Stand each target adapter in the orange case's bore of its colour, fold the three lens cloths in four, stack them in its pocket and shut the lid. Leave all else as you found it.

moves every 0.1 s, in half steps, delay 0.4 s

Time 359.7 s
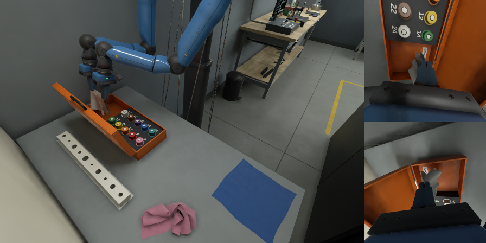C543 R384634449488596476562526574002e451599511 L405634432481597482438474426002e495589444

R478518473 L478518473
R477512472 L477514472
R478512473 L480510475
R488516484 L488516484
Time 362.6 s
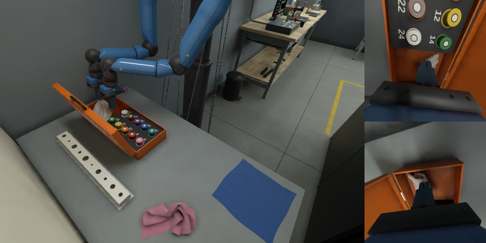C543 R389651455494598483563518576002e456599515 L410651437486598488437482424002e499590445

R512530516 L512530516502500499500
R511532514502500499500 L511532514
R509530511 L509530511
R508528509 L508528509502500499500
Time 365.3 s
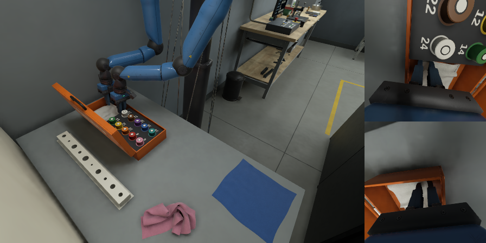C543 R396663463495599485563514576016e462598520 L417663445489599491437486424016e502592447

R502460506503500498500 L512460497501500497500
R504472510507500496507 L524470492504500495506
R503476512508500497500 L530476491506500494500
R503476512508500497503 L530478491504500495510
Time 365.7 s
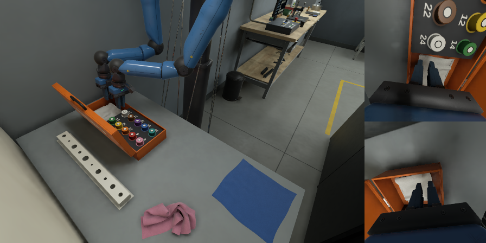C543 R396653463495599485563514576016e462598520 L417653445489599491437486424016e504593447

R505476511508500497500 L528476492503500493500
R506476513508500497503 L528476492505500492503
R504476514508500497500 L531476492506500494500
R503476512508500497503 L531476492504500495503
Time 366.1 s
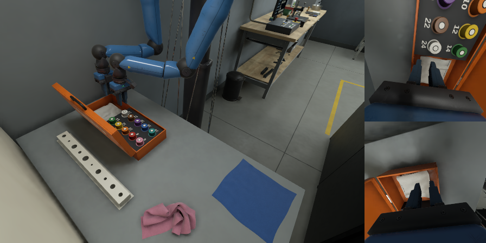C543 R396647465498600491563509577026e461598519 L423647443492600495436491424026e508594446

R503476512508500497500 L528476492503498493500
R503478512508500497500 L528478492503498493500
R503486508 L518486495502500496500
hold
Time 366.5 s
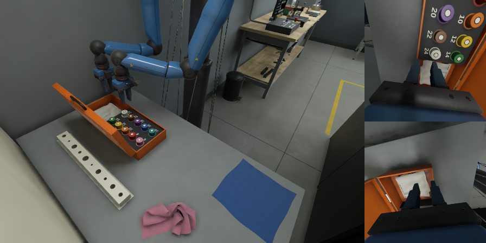C543 R397642468499600496564503577032e460599518 L430642442497600498436496423032e511595445

hold
hold
B500502500
B500507500
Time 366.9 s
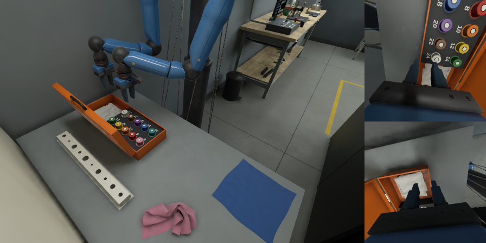C543 R398639470500600500564500577032e459599518 L434639441500600500436500423032e512595444

B499514500
B498522500
B497529500
B497536500
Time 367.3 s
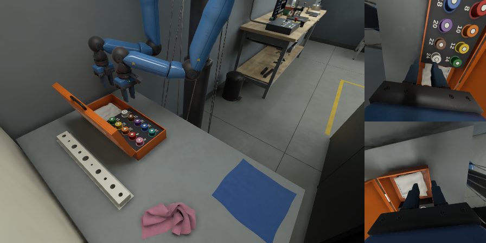C543 R399639469501600500564500577032e460599517 L434639440500600499436499423032e513595443

B497541500
B497546500
B497550500
B496553500
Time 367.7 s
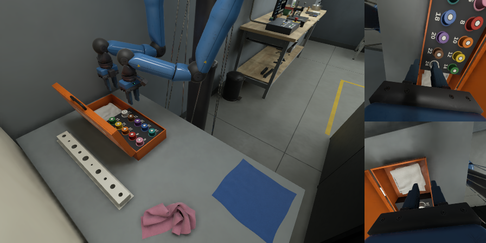C543 R408639463501600500564500577032e470599510 L444639433500600499436500423032e523595437

B496555500
B496557500
B496558500
B495558500
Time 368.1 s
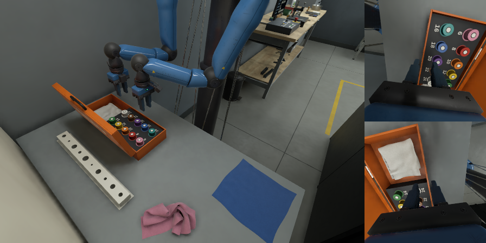C543 R426639449501600500564500577032e488599497 L462639420500600500436500423032e541595424

B495557499
B496554499
B497550500
B497546500
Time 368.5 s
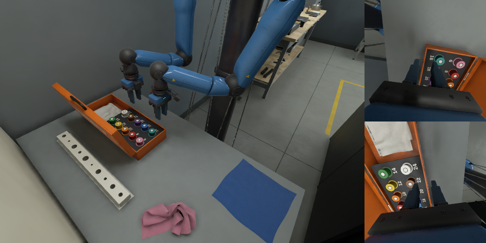C543 R450639433500600500564500577032e509599482 L486639403500600500436499423032e562595409

B497542500
B497536500
B498530500
B498523500
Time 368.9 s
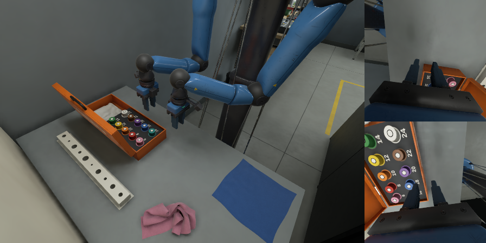C543 R469639420500600500564500577032e527599469 L504639390500600500436499423032e581595396

L497500502 B499516500
B499509500
hold
hold
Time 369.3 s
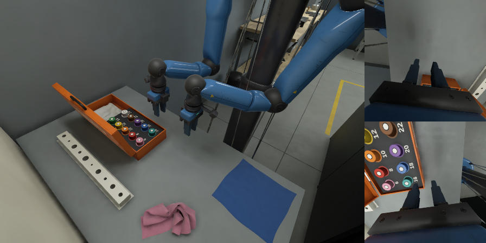C543 R479638413500600500564500577032e539599461 L515639383499600500436499423032e592595388

hold
hold
hold
hold
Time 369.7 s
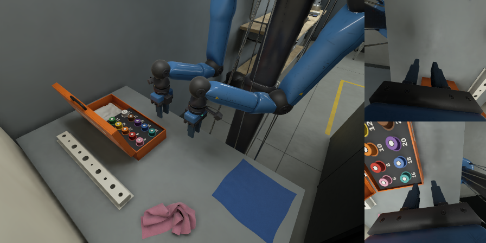C543 R480639412500600500564500577032e541599460 L515639383500600500436499423032e594595386

R510500494 L509500492
R518504487 L519502486
R533506474 L535506473
R549508462 L551510461
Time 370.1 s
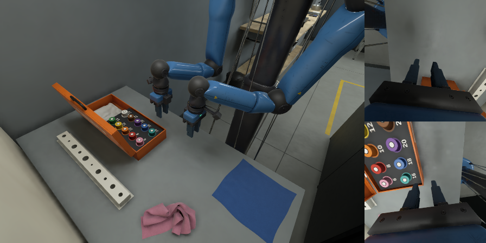C543 R480639412500600500564500577032e541599460 L515639383500600500436499423032e594595386

R564510452 L565512450
R573512447 L575512443
R574512444 L578514439
R574512444 L576514440
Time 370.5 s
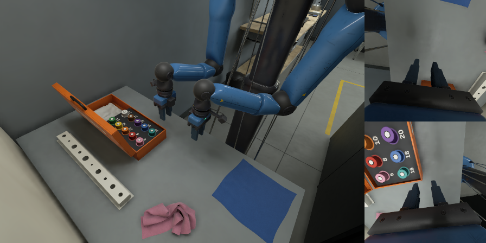C543 R486640407500600500564500577032e541598462 L522640377500600500436500423032e601597385

R573512442 L574514441
R571514444 L574514441
R574514444 L576514440
R574512444 L576512440
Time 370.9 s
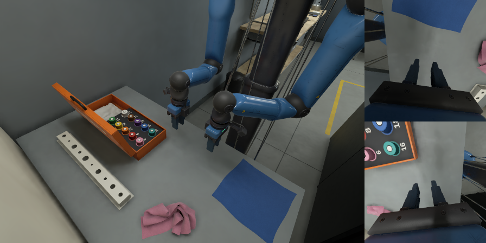C543 R503643395500600500564500577032e540598464 L539643364499600500436500423032e615599386

R573512442 L576512440
R573512442 L576514440
R574512441 L576514440
R573512442 L576512440
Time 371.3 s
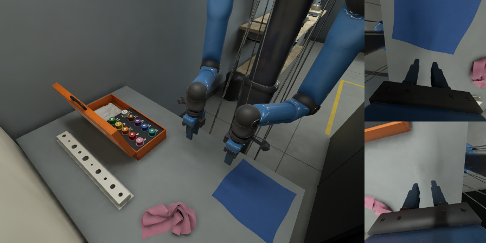C543 R519646382500600500564500577032e536599459 L556646351499600500436500423032e624599391

R573512442 L576514440
R574512444500500500503 L575514439
R574512444 L575514439
R571512444 L573512440
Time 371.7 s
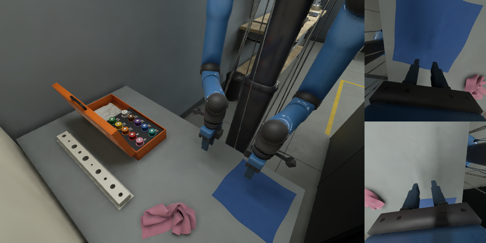C543 R535649370500600500564500577032e536599449 L573649337499600500436500423032e627598396

R563510451 L566510444
R554508459499500498503 L558510454
R538506471 L541508467
R524502482 L525504480
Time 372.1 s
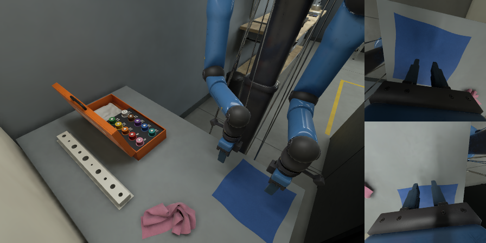C543 R551652357499600501564500577032e539596436 L589652324499600500436499423032e623598397

R512500493 L511500491
R502500499
hold
hold
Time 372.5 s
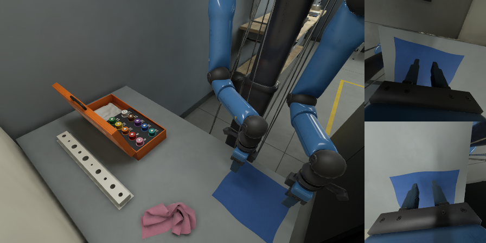C543 R561653350500600500564500577035e542594428 L599654316499600500436499423032e621599394

hold
hold
R499506503 L499506498
R498512504500502500500 L501512497502502499500
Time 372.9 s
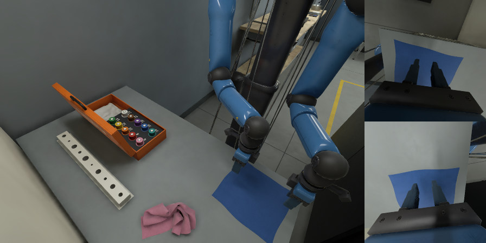C543 R561653350500600500564500577035e542594428 L599654316500600500436499423032e621599394

R497524507500504500500 L502522496502504499500
R497536507500506500500 L501534494500506500500
R496546509500508500500 L501544494500508500500
R496548509498508501500 L503548493500506500500
R499546506 L501546494500504500500
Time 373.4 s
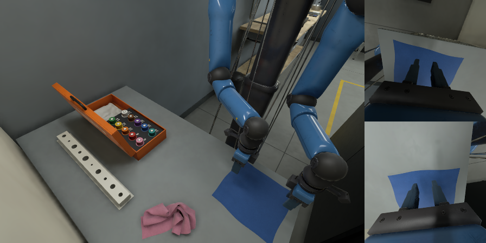C543 R560655350500600500564500576035e542594428 L599656316500600500435500424032e620599393

R499540503500502500500 L501540497
R500526500 L500528500
R500516500 L500516500
L500506500
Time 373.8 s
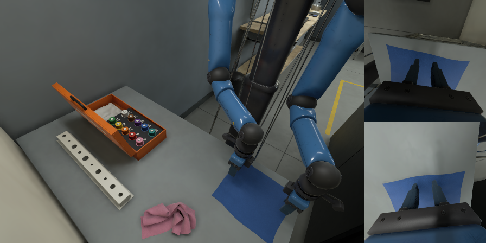C543 R560666352499600500569500573035e542595429 L600666315500600501432501427032e620599391

hold
hold
hold
hold
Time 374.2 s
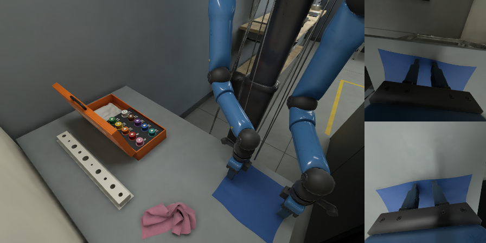C543 R560671352500600500569500572035e542594428 L600671314500600501431500427032e620599390

hold
R499500503
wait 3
R500502500 L500502500
R500506500 L500504500
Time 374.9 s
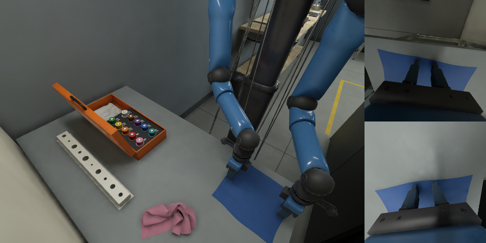C543 R559671353500600500569500572035e542594429 L600671314500600500431500427032e620599390

R500506500 L500506500
R499506498 L500506500
R500506500500500500497 L500506500
R500508500500500500508 L500508500500500500503
R500508500500500500492 L500506500500500500496
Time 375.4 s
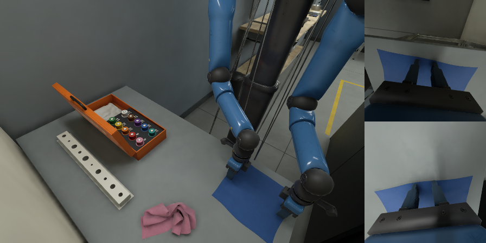C543 R559672353500600500569500572035e542594428 L600672314500600501431500427032e620599390

R500506500
L500508500
hold
hold
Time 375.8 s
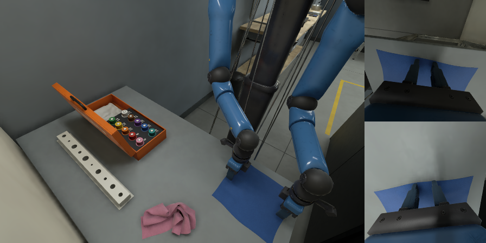C543 R560672353500600500569500573033e542594428 L600672314500600500431500427032e620599390

L501506502
R498506501500500500495 L501506502502500499493
hold
L500508500
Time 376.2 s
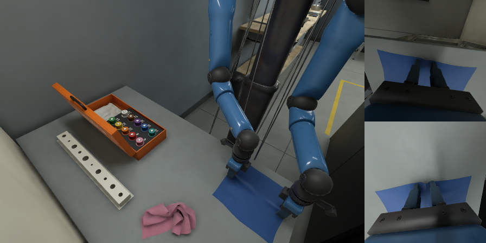C543 R560672353500600500569500572027e542594428 L600672314500600500431500427028e620599390

hold
R500506500500500500494 L501508502501500502495
L501506502
L501506502502500499500
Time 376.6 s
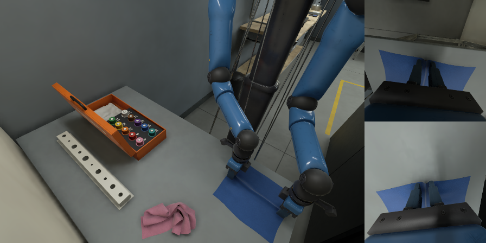C543 R560672352500600500569500572022e542594428 L600672314500600500431500427021e620599390

L500508500
R498506501501500502494 L500508500500500500494
hold
L501506502
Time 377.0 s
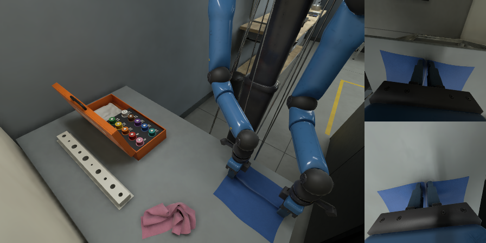C543 R560672352500600500569500572016e542594428 L600672314500600500431500427016e620599390

hold
R499508503500500500497 L501508502503500501497
hold
R498506501
hold
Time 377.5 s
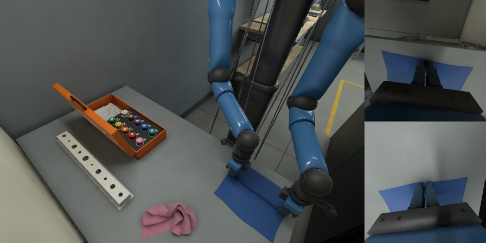C543 R560672352500600500569500572011e542594428 L600672314500600500431500427010e620599390

R500508500500500500495 L501506502502500499495
L501508502
L500508500500500500500
hold
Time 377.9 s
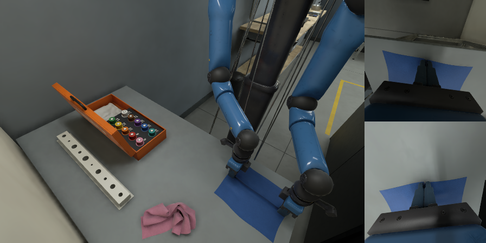C543 R560672352500600500569500572002e542594428 L600672314500600500431500427002e619599390

hold
hold
hold
hold
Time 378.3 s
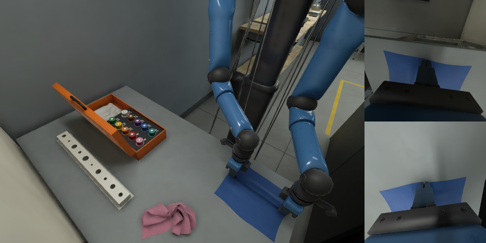C543 R560672352500600499569501572002e542594428 L600672314500600500431500427002e619599390

R499502503 L501502502
R499494503 L501494502
R500480500 L500482500
R500466500 L500468500
R499456503502500499500 L499458503
R499452503 L499452503
R500450500 L501452502
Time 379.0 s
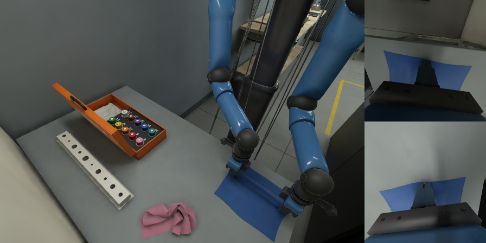C543 R560670352500600499569501572002e542595429 L600670314500600500431500427002e620599391

R500450500 L501454502
R500452504 L499454503
R499454510 L499454506
R499452513 L499454510
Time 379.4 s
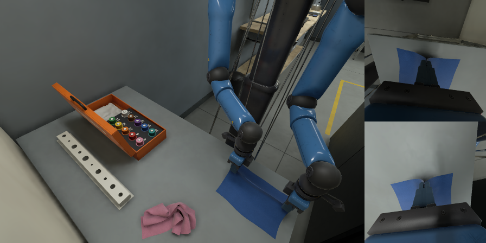C543 R559660353500600500569500572002e542595430 L600660315500600500431500427002e620599392

R498454515 L500456514
R498460520501500502500 L499460517500502500500
R497468525 L496464519
R496478535499502503500 L494472528499502503500
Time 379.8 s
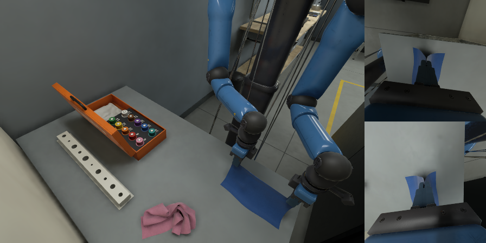C543 R559648355500600500569500572002e541595432 L600649316500600500431500427002e620599393

R496486543498504504500 L492482536498504504500
R496492550498506504500 L491488541497504502500
R496492550498506504500 L490492544497504502500
R497494547498504504500 L489494542498506504500
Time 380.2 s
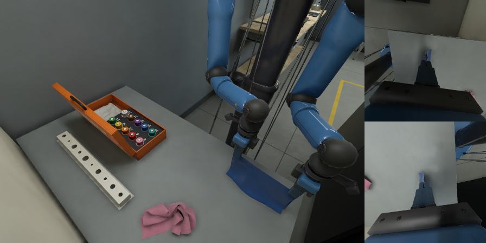C543 R559642360499600499569501572002e541597437 L599642321499600500430499428002e621598396

R498494542497504502500 L491494539498506504500
R497494533498504501500 L493496530497504502500
R496496524 L493496523497502502500
R498498515499502503500 L496498517
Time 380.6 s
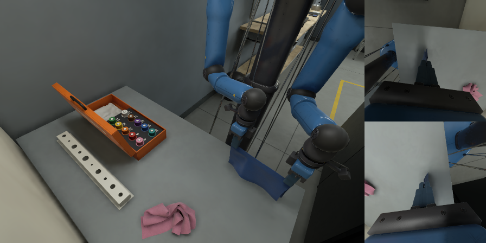C543 R558640371496600497572505569002e538598447 L596640330497600498428496431002e625597405

R501500509 L498498508
R500500504
hold
hold
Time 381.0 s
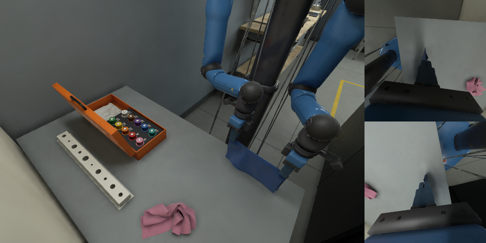C543 R557639376495600496573506568002e537599453 L595639336495600496427494432002e628595410

L500500500
hold
hold
hold
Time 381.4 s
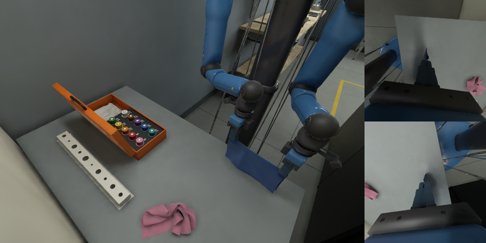C543 R557639377495600496574507567002e537599453 L595639336495600496427494432002e629595410

hold
hold
hold
hold
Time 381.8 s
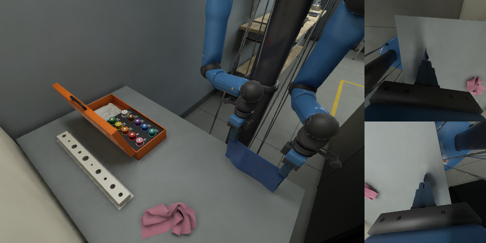C543 R557639377495600496574507567002e537599453 L595639336495600496427494432002e629595410

R500502500 L498502501500502500500
R499504498501500497500 L497506499
R496510498 L498510497502500499500
R494516494501500497500 L494514494
R492520491502500496500 L490520492502500496500
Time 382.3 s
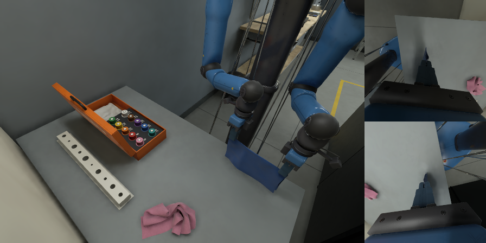C543 R557639377495600496574506567002e537599453 L595639336495600496426494433002e629595410

R487520487504502495500 L488522489504500495500
R482518483506502494500 L482518483504500495500
R478516481506500494500 L478516481506500494500
R477516479506500494500 L477516479506500494500
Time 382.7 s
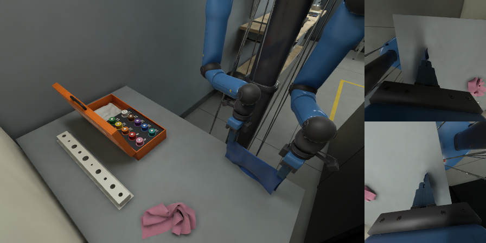C543 R556642376497600497574504568002e537599453 L594642335497600497426496433002e628596408

R476516477506500494500 L476516477506502494500
R476516477506500494500 L477516479506500494500
R478518481506500494500 L477518479506500494500
R478518481506500494500 L478520481506500494500
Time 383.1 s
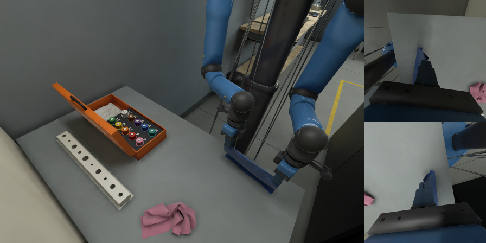C543 R552646372502600502574497567002e537599449 L589646331501600501426502433002e626598400

R478520481506500494500 L478520481507500493500
R478520481506500494500 L478520481507500493500
R479520482506500494500 L478518481506500494500
R478520481505500492500 L478520481505500492500
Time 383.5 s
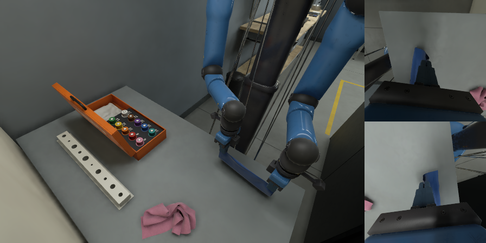C543 R547650367507600506574490567002e537598443 L584651326506600506426509433002e621599391

R478520481505500492500 L478520481505500492500
R478520481506500494500 L478520481506500494500
R478520481507500493500 L478520481506500494500
R479522482507500493500 L481522481506500494500
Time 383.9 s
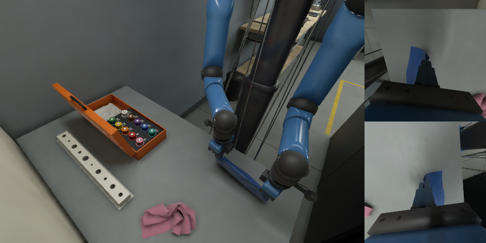C543 R542655363512599511573484566002e536597436 L579655322512599511427516434002e616599382

R479522482506500494500 L481522481506500494500
R479520482506500494500 L479520482506500494500
R478520481506500494500 L478520481506500494500
R478522481506500494500 L478522481506500494500
